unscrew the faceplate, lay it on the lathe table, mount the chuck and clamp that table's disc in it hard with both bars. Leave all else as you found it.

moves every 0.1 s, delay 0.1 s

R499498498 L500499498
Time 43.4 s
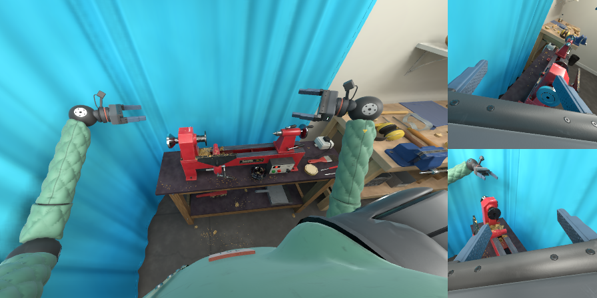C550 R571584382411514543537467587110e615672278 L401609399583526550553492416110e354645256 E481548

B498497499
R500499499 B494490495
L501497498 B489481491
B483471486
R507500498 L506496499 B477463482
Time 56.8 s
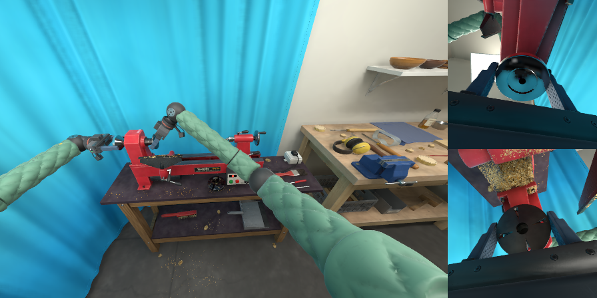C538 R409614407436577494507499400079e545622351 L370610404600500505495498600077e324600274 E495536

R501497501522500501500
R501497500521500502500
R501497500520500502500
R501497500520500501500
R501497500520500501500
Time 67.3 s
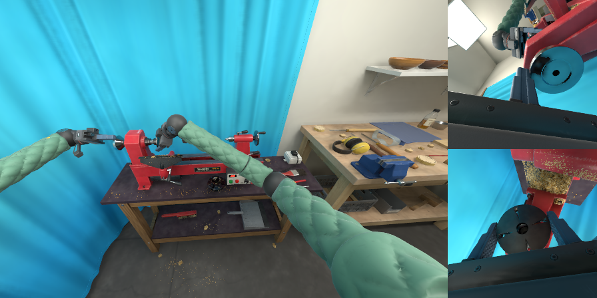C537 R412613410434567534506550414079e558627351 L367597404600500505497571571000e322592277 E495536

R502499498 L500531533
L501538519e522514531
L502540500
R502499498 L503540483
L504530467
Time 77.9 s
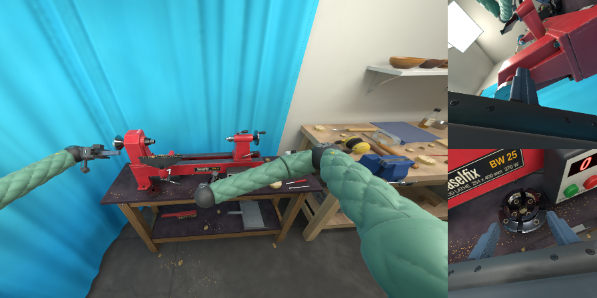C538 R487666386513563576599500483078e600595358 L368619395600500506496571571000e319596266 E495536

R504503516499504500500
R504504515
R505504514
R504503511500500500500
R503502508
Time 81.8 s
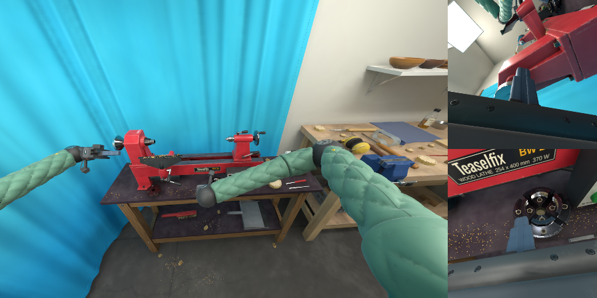C538 R480667384495563577600499507000e601591359 L368619395600500506496571571000e319596266 E495536

R502491498499504500540
R503491499499509501540
R504494500499514501540
R505498501499517501540
R506499501498519501537
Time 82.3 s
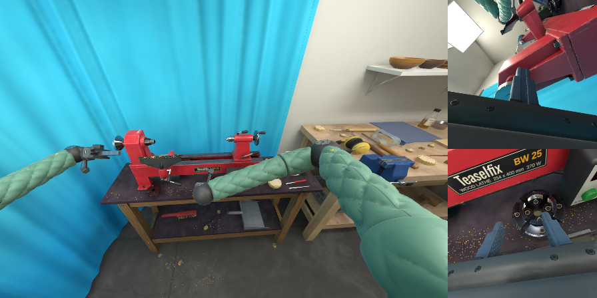C538 R481664384506565576600500492084e597594360 L368619395600500506496571571000e319596266 E495536

R507499502498520500500
R506499501498519500500
R507499501499519501500
R507499502499519501500
R507502503499518501500
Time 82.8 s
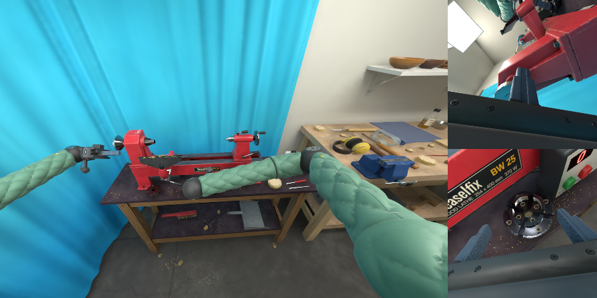C538 R484664385531567567590500457110e590602359 L368620395600500506496571571000e320596266 E495536

R507506505499512500500
R507510507499506500500
R508511508
R508511508
R507511508
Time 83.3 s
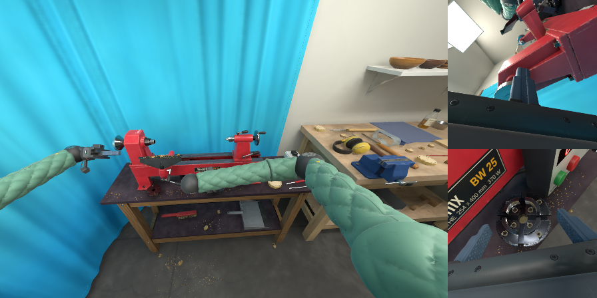C538 R488669389541569560582500443110e590607357 L368619395600500506496571571000e320596266 E495536

R507511508
R506510506e498501500
R505507505
hold
R502500500
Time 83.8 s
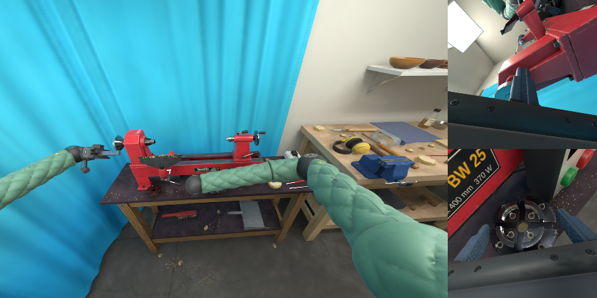C538 R490675393541569560583500444110e591607357 L368620395600500506496571571000e319596266 E495536

R501499499500500500460
R501498499500500500460
R500498499501500500460
R501498499501500500490
R501498499500500500490
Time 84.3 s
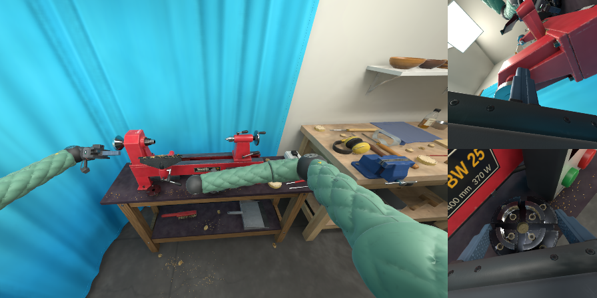C538 R490675393541568560583500444103e591607357 L368620395600500506496571571000e319596266 E495536

R501498499500500501490
hold
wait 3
R500496498
R500495498500499500500
R498492496500496500500
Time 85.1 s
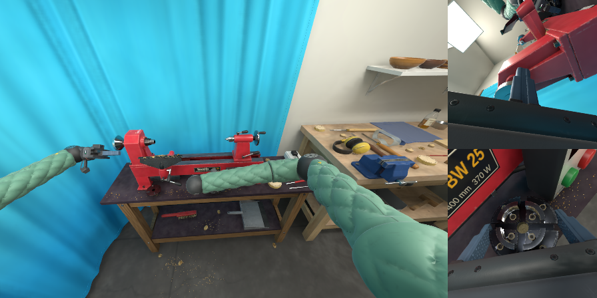C538 R490675393541569560583500444103e591607356 L368620395600500506496571571000e319596266 E495536

R496490494501493500500
R494490493501488500500
R493493492500483500500
R492492491500481500500
R493492491501481500500
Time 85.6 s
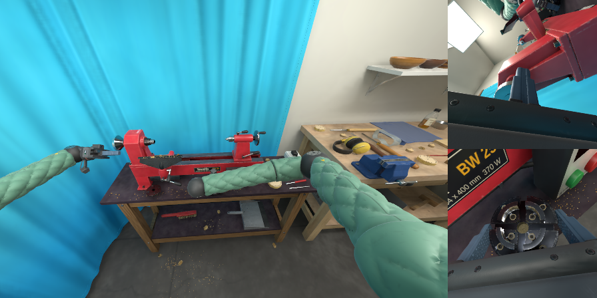C538 R487673390527569567593500463103e595602357 L368619394600500506496571571000e319596265 E495536

R493494491501481500500
R493495491501481500500
R493495490501480500500
R493496490500481500500
R494499492498488500500
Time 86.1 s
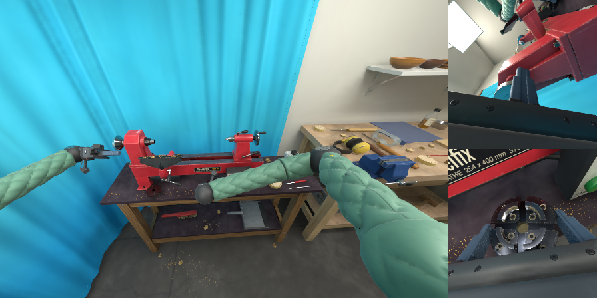C538 R483673385501569573600500498103e603596357 L368619394600500506496571571000e319596265 E495536

R496502493496495500500e497497502
R497503494491498500500e496497502 L501499499
R499500496487499499500e498495502
R501500496482500499500e499494502
R501500496479500499500e499494502
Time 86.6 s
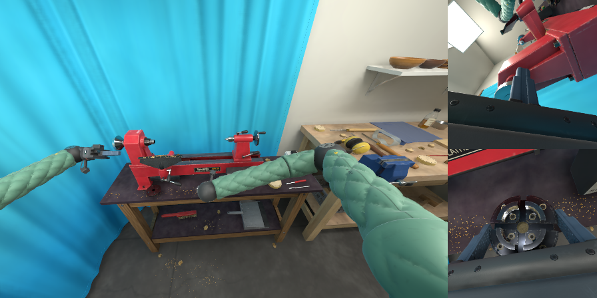C538 R481675383496580560600500507103e603593358 L368620395600500506496571571000e319596266 E495536

R501499497477500500500e498494502
R500499497478500500500
R500498497482500500500
R500498497486500500500
R500498497
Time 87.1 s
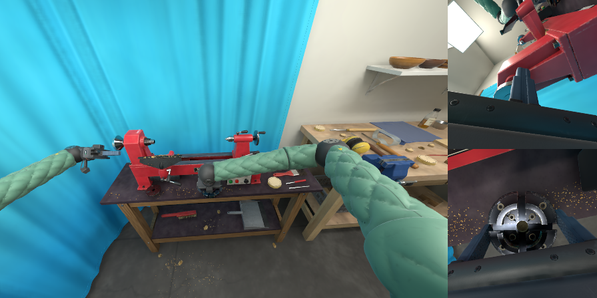C538 R481675382499596527600499506102e604590358 L368620395600500506496571571000e319596266 E495536

R500498498497500501500
hold
hold
R500494498
R500489498
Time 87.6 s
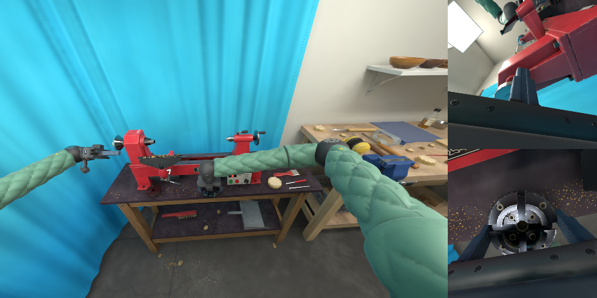C538 R481675382499597523600500506102e604590358 L368619395600500506496571571000e319596266 E495536

R501474500
R501460501
R500450502e500477505
R499446502500500503500e501475504
R497442502500500508500e509479500
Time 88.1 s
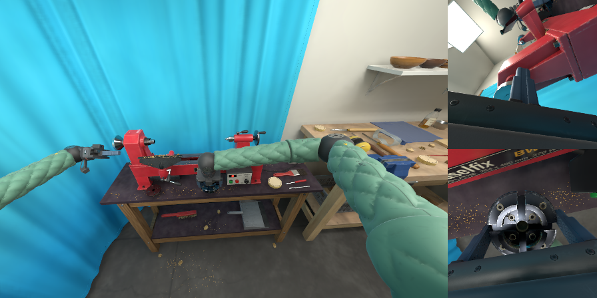C538 R481660382498598522600501506102e606580359 L368619394600500506496571571000e319596265 E495536

R494439502500500514500e519487495
R491438501499500521500e524493491
R488436501498500527500e529500487
R487434502498500529500e529506485
R486436502499500530500e523509486
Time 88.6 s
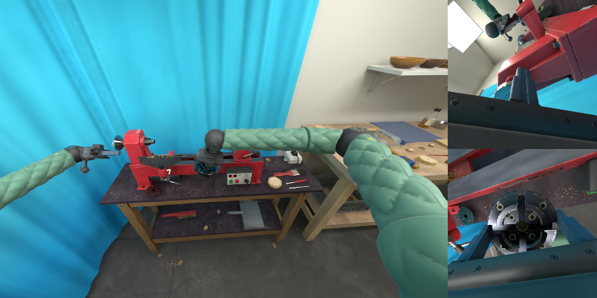C538 R475629383464591518593536506102e622577353 L368619394600500506496571571000e319596265 E495536

R481441506499500531500e516516488
R474449511498500532500e507527491
R466463518498500533500e494537495
R459475524499500534500e481546498
R454487529499500534500e469556499
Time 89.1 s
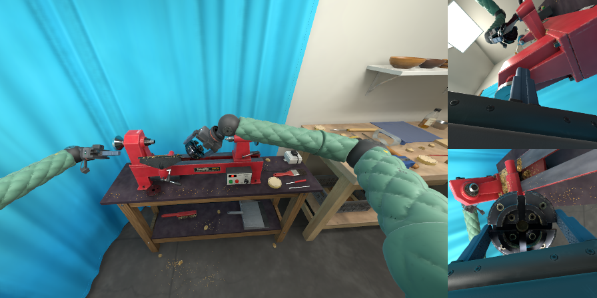C538 R460605390420558515559581503102e624592349 L367619395600500506496571571000e319596266 E495536

R452493531499501533500e459560499
R453497529498501531500
R454498527499501528500e440568493
R455503521499501521500e435564491
R458507513499501513500e437552490
